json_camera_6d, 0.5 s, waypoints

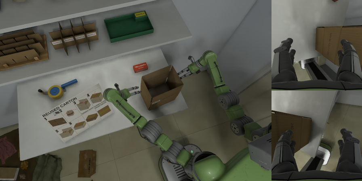R 377 -125 1375, -47 40 78, 74 -31 60, 126, tips 18 -75 147, 18 74 147, -18 74 147, -18 -75 146. L -39 35 1247, 41 3 91, 78 -53 -34, 126, tips 18 74 147, 18 -74 147, -18 -74 147, -18 74 147. Base. Camera 1335, 1 -42 -91
{"right": {"position": [0.377, -0.125, 1.375], "rotation": [-0.483, -0.863, 0.150, 0.737, -0.308, 0.602], "gripper": 0.126, "thumb": [0.018, -0.075, 0.147], "index": [0.018, 0.074, 0.147], "middle": [-0.018, 0.074, 0.147], "ring": [-0.018, -0.075, 0.146]}, "left": {"position": [-0.039, 0.035, 1.247], "rotation": [-0.474, -0.846, 0.243, 0.777, -0.532, -0.336], "gripper": 0.126, "thumb": [0.018, 0.074, 0.147], "index": [0.018, -0.074, 0.147], "middle": [-0.018, -0.074, 0.147], "ring": [-0.018, 0.074, 0.147]}, "base": [0.000, 0.000, 0.000]}

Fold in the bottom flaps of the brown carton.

{"right": {"position": [0.379, -0.156, 1.318], "rotation": [-0.570, -0.783, -0.249, 0.639, -0.613, 0.466], "gripper": 0.126, "thumb": [0.018, -0.074, 0.147], "index": [0.018, 0.074, 0.147], "middle": [-0.018, 0.074, 0.147], "ring": [-0.018, -0.074, 0.147]}, "left": {"position": [0.022, -0.038, 1.174], "rotation": [-0.562, -0.827, -0.001, 0.776, -0.527, -0.347], "gripper": 0.126, "thumb": [0.018, 0.075, 0.147], "index": [0.018, -0.074, 0.147], "middle": [-0.018, -0.074, 0.147], "ring": [-0.018, 0.074, 0.147]}, "base": [0.000, 0.000, 0.000]}
